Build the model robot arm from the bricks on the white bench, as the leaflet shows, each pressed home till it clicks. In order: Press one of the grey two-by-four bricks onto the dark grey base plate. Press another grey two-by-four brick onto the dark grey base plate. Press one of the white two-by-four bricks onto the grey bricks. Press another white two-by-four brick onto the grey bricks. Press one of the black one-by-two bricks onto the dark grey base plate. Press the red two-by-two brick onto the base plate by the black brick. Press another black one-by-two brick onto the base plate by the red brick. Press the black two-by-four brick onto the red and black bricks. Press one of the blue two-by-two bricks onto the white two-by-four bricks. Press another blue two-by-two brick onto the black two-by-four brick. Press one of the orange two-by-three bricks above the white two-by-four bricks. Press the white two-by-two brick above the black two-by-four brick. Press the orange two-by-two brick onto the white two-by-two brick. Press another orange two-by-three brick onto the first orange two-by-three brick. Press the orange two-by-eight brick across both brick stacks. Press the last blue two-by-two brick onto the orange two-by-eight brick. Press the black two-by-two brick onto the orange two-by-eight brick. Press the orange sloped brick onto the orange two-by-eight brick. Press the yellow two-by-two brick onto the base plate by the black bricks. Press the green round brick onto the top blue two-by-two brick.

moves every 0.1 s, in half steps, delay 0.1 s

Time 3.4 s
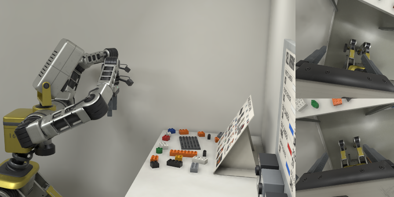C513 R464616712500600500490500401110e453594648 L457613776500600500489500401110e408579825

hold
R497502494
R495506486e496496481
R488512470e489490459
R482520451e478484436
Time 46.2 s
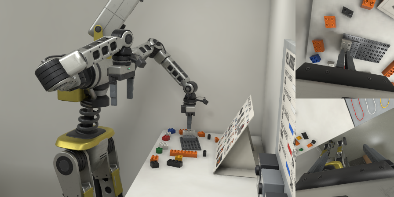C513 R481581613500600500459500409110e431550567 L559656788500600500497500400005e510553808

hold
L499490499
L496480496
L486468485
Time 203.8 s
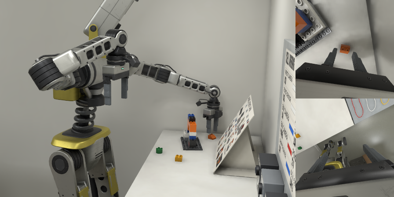C513 R475581615500600500459500409110e426550569 L591662793500600500572500570047e522585795

L500512500
L500526500
L500530500
L500526500
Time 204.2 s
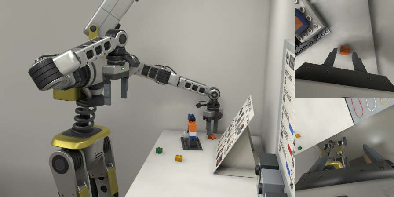C513 R476581615500600500459500409110e426550569 L591666793500600500572500570047e522587794

L499518501
L500510500
L500504500
hold
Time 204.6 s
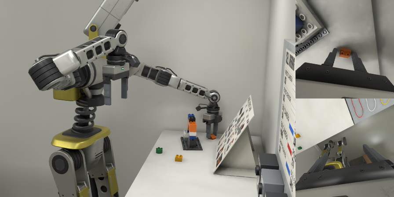C513 R475581615500600500459500409110e426550569 L591668793500600500572500570047e523589793

L500500500500498500472
hold
L500500500500500500500
L500500500
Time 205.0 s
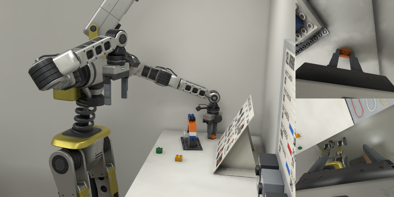C513 R475581615500600500459500409110e426550569 L591669793500600500571500570031e523589793

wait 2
L500490500
L499476499
L492454491500504500500
L484436480500510500500
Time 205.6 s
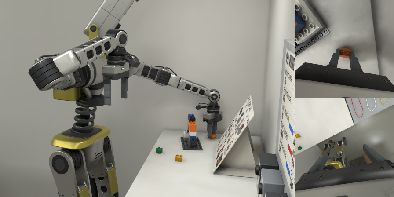C513 R476581615500600500459500409110e426550569 L590665792500600500572500570031e521586795

L469424461500522500500
L454418445499536501500
L450408440499546501500
L451400442500554503500
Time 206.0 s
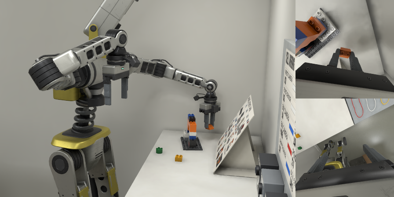C513 R475581615500600500459500409110e426550569 L581646782501600500586499550031e514574804

L453402440500556503500
L449416436499552501500
L444444431499546501500
L443474430499538501500
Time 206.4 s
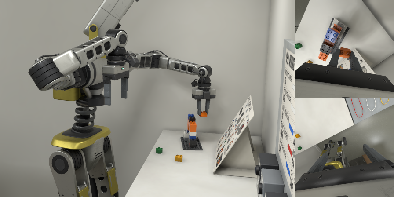C513 R475581615500600500459500409110e426550569 L572629770501600501598499518031e510566808

L450504437500528503500
L458524449499520501500
L472534466499510501500
L486536483
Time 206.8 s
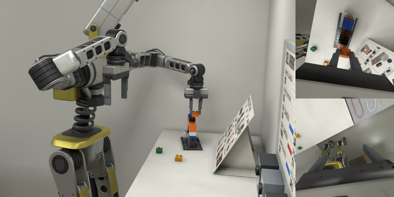C513 R475581615500600500459500409110e426550569 L561632758500600501600500499031e510567808

L496530493
L499520499
L500508500
hold
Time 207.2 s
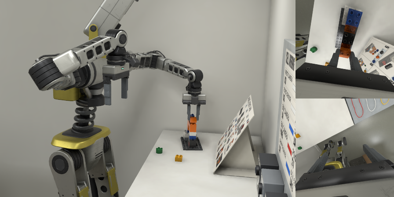C513 R476581615500600500459500409110e426550569 L560636757500600500600500499031e511569807

L500500500500502500500
hold
hold
hold
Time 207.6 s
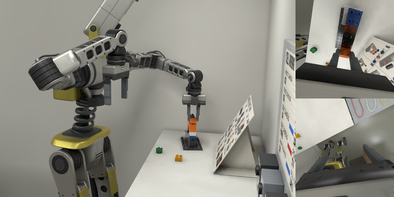C513 R475581615500600500459500409110e426550569 L560636757500600500600500498031e511569807

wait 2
L501502501
L501504501
L500506503
L499506501
L500510500
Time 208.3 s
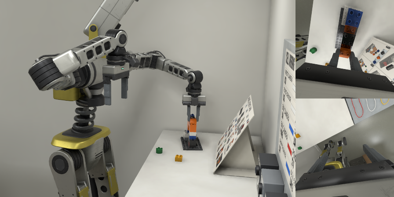C513 R475581615500600500459500409110e426550569 L560637757500600500600500498031e510568808

L500516500
L500520500
L500522500
L500522500
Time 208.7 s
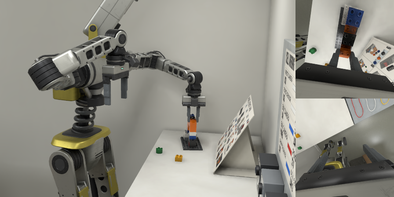C513 R475581615500600500459500409110e426550569 L560638757500600500600500498031e511569807

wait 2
L500512500
L500502500500500500500
L500500500
L500500500500500500519
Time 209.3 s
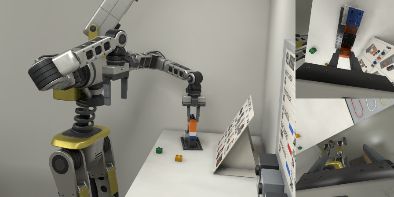C513 R476581615500600500459500409110e426550569 L560638757500600500600500498031e510569807

hold
hold
hold
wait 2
L501488499
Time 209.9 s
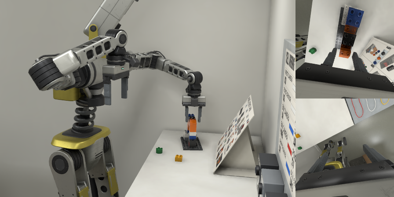C513 R475581615500600500459500409110e426550569 L560638757500600500600500498050e510569807

L499476496
L495464483497508500500
L489462464493518501500
L482480443486536502500
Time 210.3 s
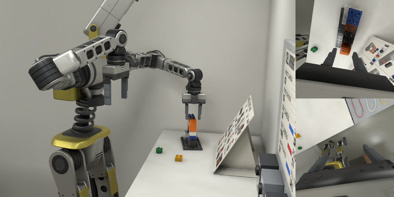C513 R475581615500600500459500409110e426550569 L560632755500600499600500494050e511568807

L476502427480554505500
L472522420474570510500
L469534420471582516500
L469540425472586520500
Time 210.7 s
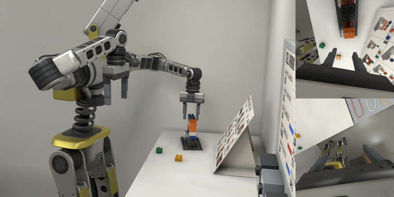C513 R475581615500600500459500409110e426550569 L554634739491598485588501453050e516576803

L469538431475586523500
L467536435478586526500
L466536436483586529500
L468540437489586529500e555558397
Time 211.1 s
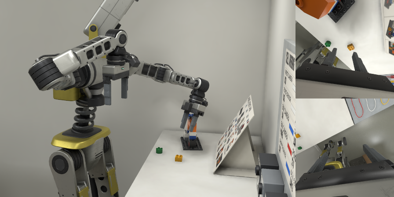C513 R475581615500600500459500409110e426550569 L547642725462591483542501409050e525591789

L470544438495582530500e555540389
L472548447498568527500e548522396
L479550457499550520500e534512411
L488548473501528510500e516510441
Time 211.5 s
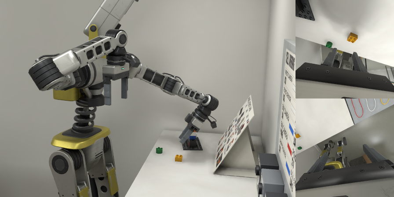C513 R476581615500600500459500409110e426550569 L540653711440579509484500401050e535597766

L495542486
L497532494499502499500
L499520499
L501510499
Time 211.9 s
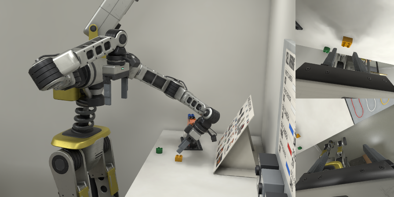C513 R475581615500600500459500409110e426550569 L540659709439579513479499402050e536599762

hold
hold
hold
L500514500
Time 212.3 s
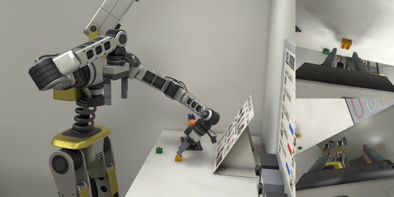C513 R475581615500600500459500409110e426550569 L540660709440579512479499402050e536599762

L499526499
L497530500
L499526499
L500518500
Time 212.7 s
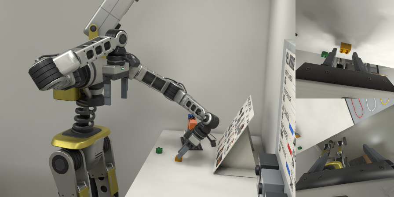C513 R475581615500600500459500409110e426550569 L539666709440579512480499402050e535601760

L500510500
hold
L500502500
L500500500501500499470
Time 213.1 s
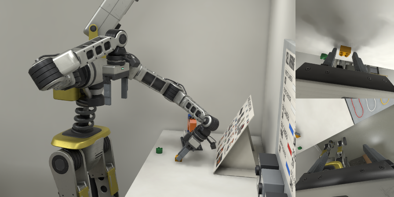C513 R475581615500600500459500409110e426550569 L540667709440579512480500402050e535602760

hold
hold
hold
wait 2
L500490500
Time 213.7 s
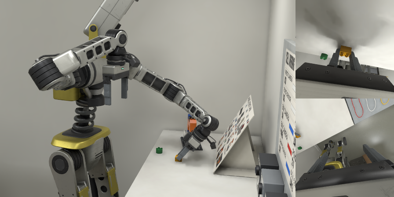C513 R475581615500600500459500409110e426550569 L539667709440579513480500402030e535602760

L498476504499498501500
L491462514500488500500
L481456526501472501500
L472464537500446500500
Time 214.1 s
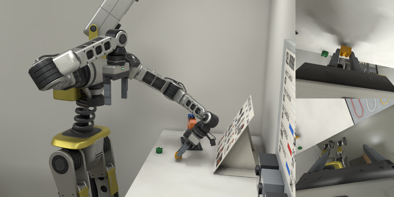C513 R476581615500600500459500409110e426550569 L538661711440579509486500401030e534599768

L469476543499424501500
L470486541499412501500
L476492539500410500500
L486496541500408500500
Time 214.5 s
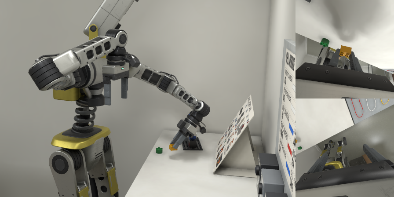C513 R476581616500600500459500409110e426550569 L532657719444579475541500409030e521590793

L494496541500408500500
L503496544500408500500
L508496544500410500500
L514498544499410499500
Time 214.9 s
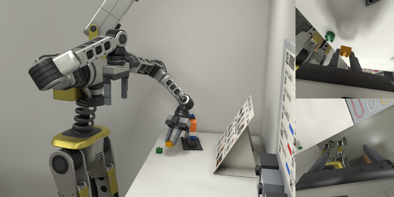C513 R475581615500600500459500409110e426550569 L531656729472579446589500455030e508571808

L517498547500408497500
L521498552501408499500
L522496550501412499500
L523496542499428499500
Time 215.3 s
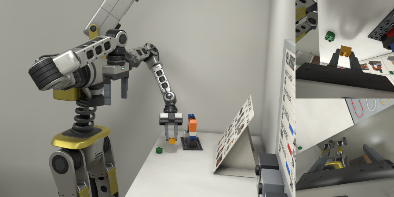C513 R475581615500600500459500409110e426550569 L534655739512579440598501521030e503554811

L520498533499444499500
L519498532501450499500
L519500535501446499500
L530498544501432499500
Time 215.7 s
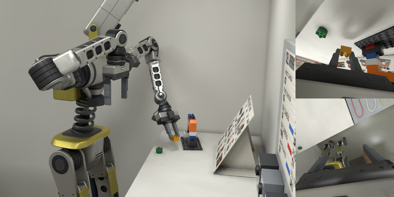C513 R476581615500600500459500409110e426550569 L538655746537579451580500560030e505549809

L536498557501418499500
L539502565501412499500
L539508565501418499500
L535516558500432500500
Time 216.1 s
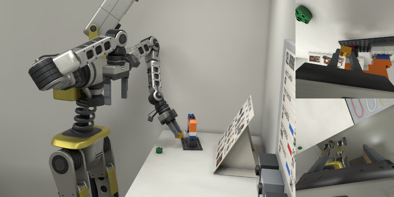C513 R475581615500600500459500409110e426550569 L547655760559579485525500597030e506552809

L529524549500448500500
L520532533501472499500
L511534517
L504526507
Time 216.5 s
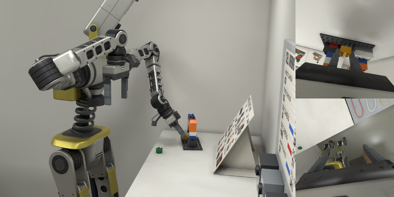C513 R476581615500600500459500409110e426550569 L551661768561579499501500600030e506560810

L501516501
hold
L500502500
hold
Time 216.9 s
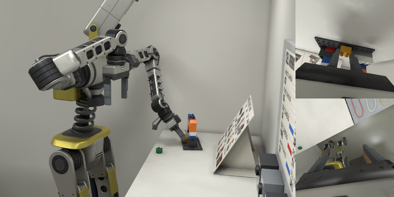C513 R475581615500600500459500409110e426550569 L552664768561579499502500600030e506562810

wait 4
L503500500500498500500
L507500502
hold
L503502500
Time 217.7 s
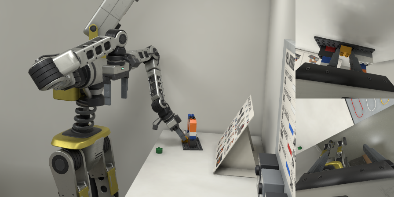C513 R475581615500600500459500409110e426550569 L553664768561579500501500600030e506563810

L500504500
L500506500
L500510500
L499516499499500501500
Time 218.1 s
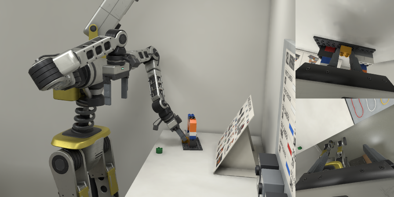C513 R475581615500600500459500409110e426550569 L553665768561579500501500600030e506564810

L499518501500500503500
L499522501
hold
hold
